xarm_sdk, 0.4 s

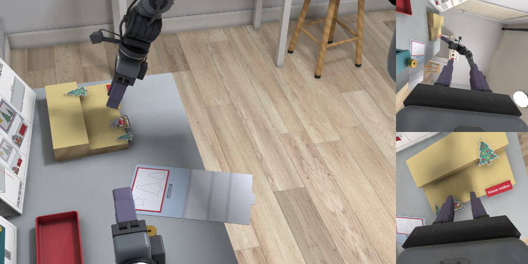R 479 -591 72, 39 2 -92, -16 -98 -9, 39. L 512 -80 242, -1 -100 0, 0 0 100, 41. Camera 550 529 911, -19 -74 -65, -97 23 2
right.set_servo_cartesian([479.1, -590.6, 71.7, -174.5, -22.6, -11.6])
right.set_gripper_position(350)
left.set_servo_cartesian([512.1, -79.8, 241.5, 90.1, -0.1, -0.5])
left.set_gripper_position(366)

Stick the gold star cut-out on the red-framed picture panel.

right.set_servo_cartesian([486.5, -616.5, 64.6, -180.0, -26.3, 2.2])
left.set_servo_cartesian([512.0, -79.8, 241.4, 90.1, -0.2, -0.5])
